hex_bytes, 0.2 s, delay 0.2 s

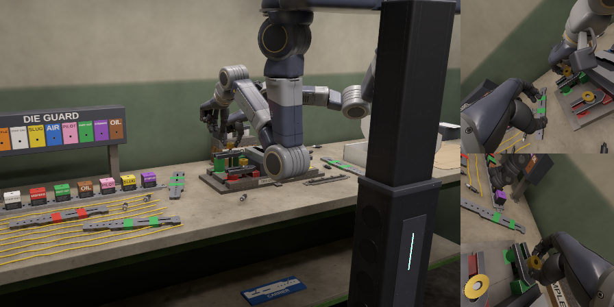R 2 382 1507, -9 99 14, -95 -13 30, 24, tips 14 26 124, 23 64 125, 6 65 125, -10 43 56, -22 42 51. L -42 302 1344, -7 99 13, 46 15 -88, 39, tips 15 -20 124, 24 -74 125, 7 -74 125, -10 -40 66, -21 -39 59. Base. Camera 518, 0 27 96, 100 -1 0

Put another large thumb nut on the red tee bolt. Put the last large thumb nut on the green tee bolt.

7FD80B81086C78BBD6E818008008008008008008008008008008008008008008008058017FE80080080096F800800800800800800800800800800800800800800800800800800
